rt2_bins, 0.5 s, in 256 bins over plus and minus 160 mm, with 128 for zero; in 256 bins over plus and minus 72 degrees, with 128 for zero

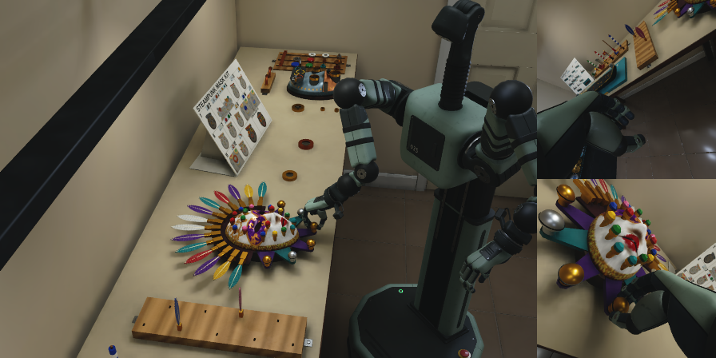R 453 -88 63, 1 1 -100, 60 -80 0, 17, tips 13 23 104, 19 54 105, 4 52 105, -8 36 47. L 353 440 239, 0 0 -100, -98 18 0, 27, tips 13 -20 104, 18 -58 105, 3 -59 105, -10 -59 102. Base. Camera 1236 1048 1249, -39 -71 -59, -87 49 -1

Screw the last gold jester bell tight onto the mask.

0 127 128 128 129 129 29 248 128 128 128 128 128 128 129 129 129 128 128 128 128 128 128 128 128 128 172 128 128 128 128 128 128 128 128 128 128 128 128 128 128 128
